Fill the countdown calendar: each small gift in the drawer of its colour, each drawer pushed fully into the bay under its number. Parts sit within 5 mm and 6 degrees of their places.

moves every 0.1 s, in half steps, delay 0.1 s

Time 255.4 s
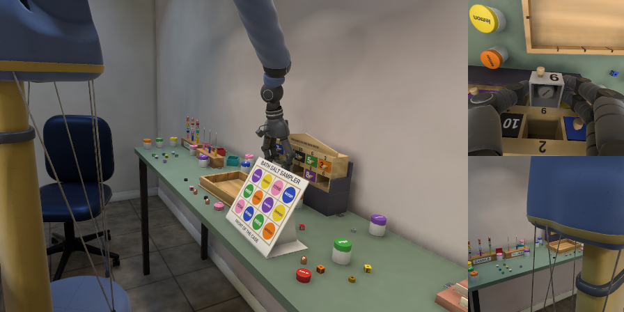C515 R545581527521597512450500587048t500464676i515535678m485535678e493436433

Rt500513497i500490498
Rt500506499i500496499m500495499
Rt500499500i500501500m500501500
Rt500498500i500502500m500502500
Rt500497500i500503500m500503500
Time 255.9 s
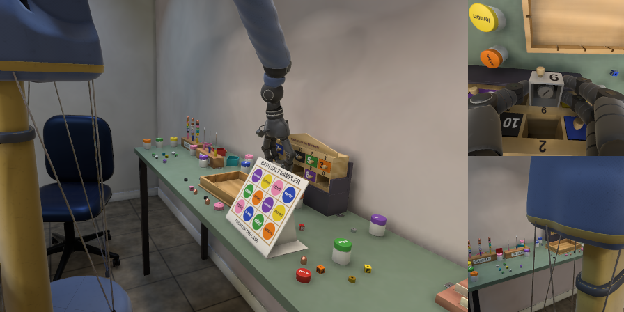C515 R545581527521597512450500587051t500462677i515536678m485535678e493436433

Rt500497500i500504500m500504500
Ri500503500m500504500
Rm500505500
Rm500505500
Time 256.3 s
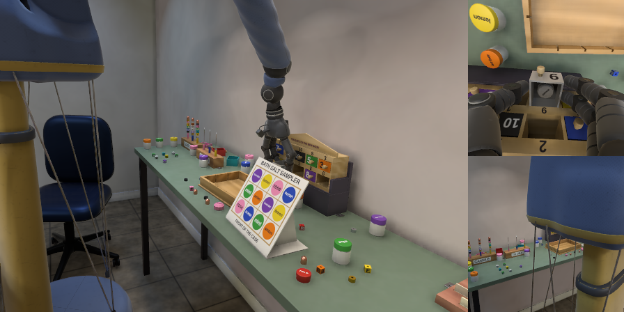C515 R545581527521597512450500587056t500459677i515540678m485537678e493436433

R490494497m500506501
R476492491m500506501
R455492479501502498500
R440496466m500501500
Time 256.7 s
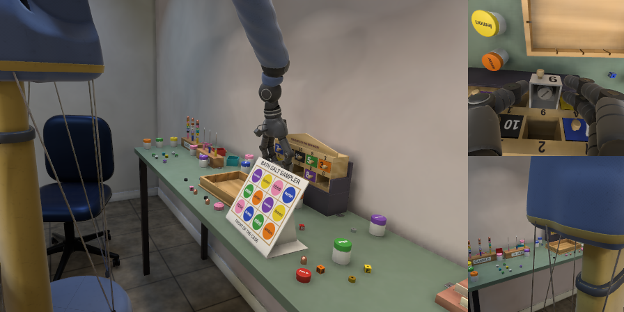C515 R541580525521597512451500587059t500459677i515540678m485542679e491435430

R440500463t500499500m500499500
R453502469m500498500
R478506464501500498500
R504510454
